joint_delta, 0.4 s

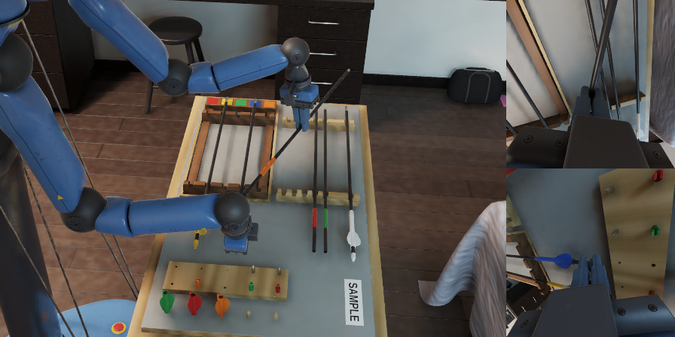R joints 0 11 91 28 -98 6, 513 -114 100, 5 46 -88, -2 -89 -46, 8. L joints 9 32 76 3 -100 57, 641 299 173, 15 -2 -99, 90 -40 14, 8. Torso joints 793. Base. Camera 626 -1285 1229, -6 79 -61, 100 9 1

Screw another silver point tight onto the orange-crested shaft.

R556520435679533466493 L499501503497496199492 B500500500
